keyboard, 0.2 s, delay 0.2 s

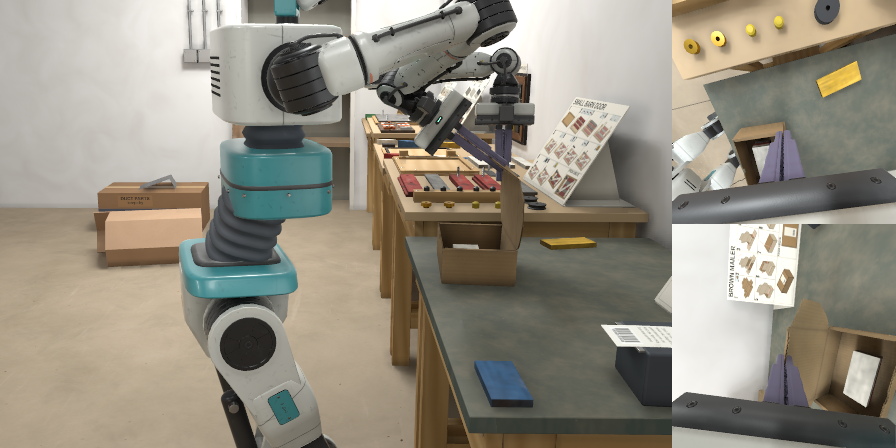R 329 208 1403, 81 57 -8, -57 82 6, 2. L 385 267 1597, -1 99 -16, 99 -1 -10, 2. Base. Camera 1225, 0 23 97, 100 0 0

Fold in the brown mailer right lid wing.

R> a7 f5 z40 L> x2
